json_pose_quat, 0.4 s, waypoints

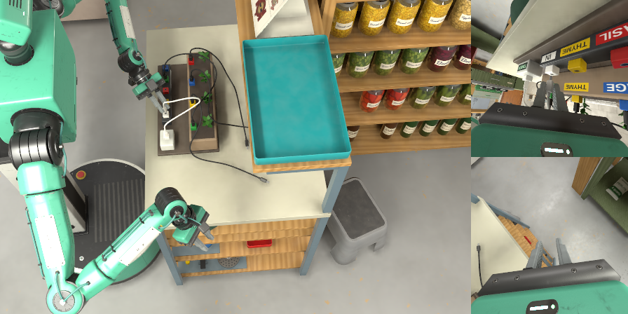R 484 -477 203, 38 -27 -89, -58 -82 1, 28. L 391 102 89, 45 -66 -60, 82 57 -2, 15. Base. Camera 512 -987 1649, 6 47 -88, 99 -15 -1
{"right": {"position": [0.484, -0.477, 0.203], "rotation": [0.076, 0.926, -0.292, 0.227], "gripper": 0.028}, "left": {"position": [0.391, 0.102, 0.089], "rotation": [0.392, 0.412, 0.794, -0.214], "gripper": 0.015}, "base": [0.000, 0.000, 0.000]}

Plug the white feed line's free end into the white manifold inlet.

{"left": {"position": [0.391, 0.102, 0.078], "gripper": 0.000}}
